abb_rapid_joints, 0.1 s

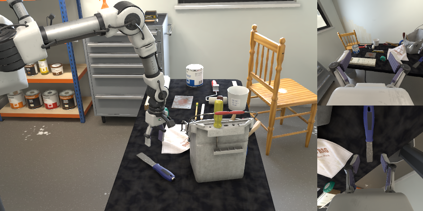R joints 102 14 89 -7 -19 -98, 516 -341 134, -10 3 -99, -99 -3 10, 58. L joints 131 48 134 117 -64 -33, 532 269 456, 84 -54 -7, -54 -83 -16, 96. Torso joints 833. Camera -147 -1257 890, 53 71 -47, 78 -62 -4
T_ROB_R: MoveAbsJ [102.0,14.1,88.6,-7.4,-19.2,-98.1], vmax, fine, tool0;
T_ROB_R: g_MoveTo 58.0;
T_ROB_L: MoveAbsJ [131.1,48.2,133.8,117.4,-63.9,-33.3], vmax, fine, tool0;
T_ROB_L: g_MoveTo 96.0;
Set_torso [833.4];

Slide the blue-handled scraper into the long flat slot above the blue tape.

T_ROB_R: MoveAbsJ [99.7,21.0,86.7,13.0,-20.5,-122.6], vmax, fine, tool0;
T_ROB_L: MoveAbsJ [131.1,48.1,133.8,117.5,-63.9,-33.3], vmax, fine, tool0;
